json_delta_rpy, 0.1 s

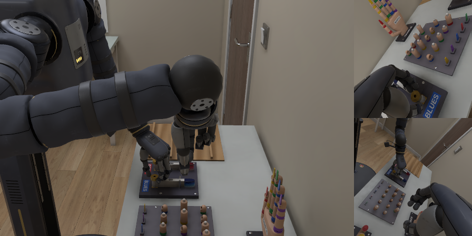R 432 -402 333, 0 0 -100, 0 100 0, 30, tips 15 25 124, 24 69 126, 6 70 126, -10 40 66, -22 39 59. L 328 -56 47, 1 0 -100, -87 50 -1, 29, tips 15 -25 124, 24 -68 126, 6 -69 125, -10 -40 66, -22 -39 60. Camera 449 -951 699, -5 89 -45, 100 6 0

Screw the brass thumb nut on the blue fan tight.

{"left": {"position": {"x": -0.2, "y": 0.4, "z": 0.1}, "rotation": {"roll": 0.2, "pitch": 0.1, "yaw": 0.2}}}
